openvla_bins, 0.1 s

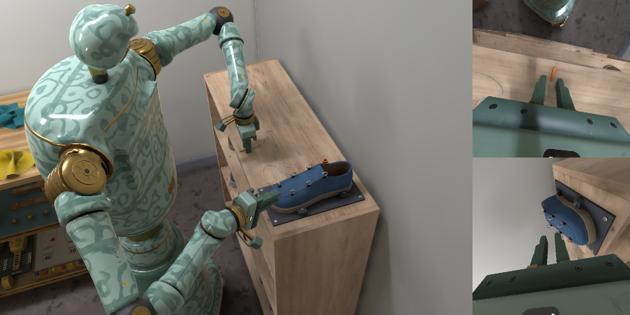R 104 108 1158, 77 -33 54, -14 75 65, 15. L 38 -36 1457, 9 70 71, -24 -67 70, 20. Base. Camera 1016, -9 -71 -70

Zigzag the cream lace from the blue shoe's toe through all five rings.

128 128 128 128 128 128 35 128 129 129 128 128 128 47 128 128 128
